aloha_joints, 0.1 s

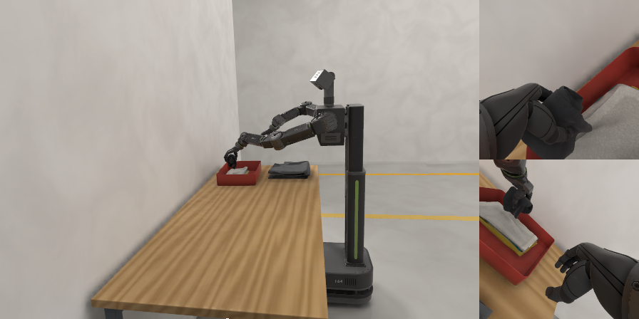R joints 108 70 -118 125 49 -54 67, 507 -261 208, 10 1 -99, 99 6 10, 36, tips 12 15 104, 18 64 105, 3 63 105, -11 64 102, -23 66 92. L joints 68 -1 -65 46 23 -61 53, 712 -12 130, 12 0 -99, -99 -4 -12, 34, tips 13 -15 104, 18 -60 105, 4 -63 105, -11 -57 102, -23 -58 91. Torso joints 748. Base. Camera 146 2282 676, 21 -95 -22, -98 -20 -6
[1.184, -0.026, -1.135, 0.805, 0.403, -1.072, 0.924, 0.42, 0.013, -0.015, 0.104, 0.018, -0.060, 0.105, 0.004, -0.063, 0.105, -0.011, -0.057, 0.102, -0.023, -0.058, 0.091, 1.893, 1.224, -2.056, 2.181, 0.857, -0.949, 1.166, 0.44, 0.012, 0.015, 0.104, 0.018, 0.064, 0.105, 0.003, 0.063, 0.105, -0.011, 0.064, 0.102, -0.023, 0.066, 0.092, 0.748, 0.000, 0.000, 0.000]

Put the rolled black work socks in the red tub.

[1.214, -0.090, -1.195, 0.646, 0.439, -0.971, 0.926, 0.40, 0.013, -0.016, 0.104, 0.018, -0.059, 0.105, 0.004, -0.063, 0.105, -0.011, -0.057, 0.102, -0.023, -0.058, 0.091, 1.893, 1.224, -2.056, 2.181, 0.856, -0.948, 1.166, 0.44, 0.012, 0.015, 0.104, 0.018, 0.063, 0.105, 0.003, 0.063, 0.105, -0.011, 0.064, 0.102, -0.023, 0.066, 0.092, 0.749, 0.000, 0.000, 0.000]
